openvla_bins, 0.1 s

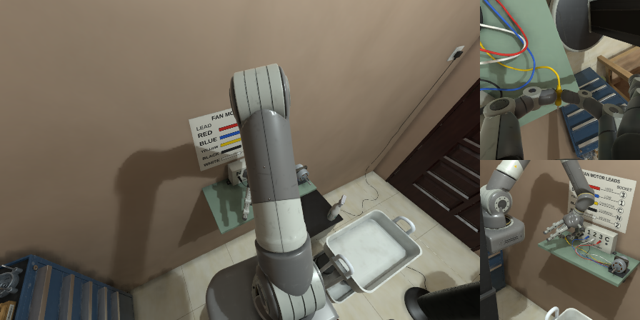R 47 181 881, -22 84 50, 1 52 -86, 5, tips 0 -17 157, 30 116 164, 0 11 160, -30 115 164. Base. Camera 857, 0 -68 -73

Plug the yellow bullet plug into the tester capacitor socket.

138 123 130 117 137 143 0 128 128 128 128 128 128 128 128 128 128 128 128 128 128 128
